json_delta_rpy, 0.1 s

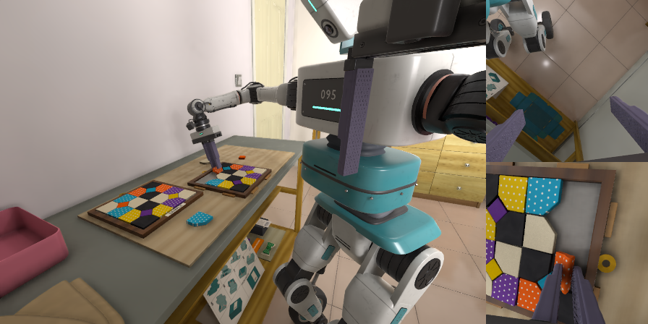R 315 -449 843, -19 23 -96, 61 -73 -30, 15. L 322 300 1081, 0 0 -100, 0 100 0, 128. Base. Camera 534 411 1180, -35 -87 -34, -92 38 -4

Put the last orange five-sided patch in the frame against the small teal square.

{"right": {"position": {"x": -1.3, "y": 1.4, "z": -0.9}, "rotation": {"roll": -3.0, "pitch": -2.4, "yaw": 0.1}, "grip": 0.10}}
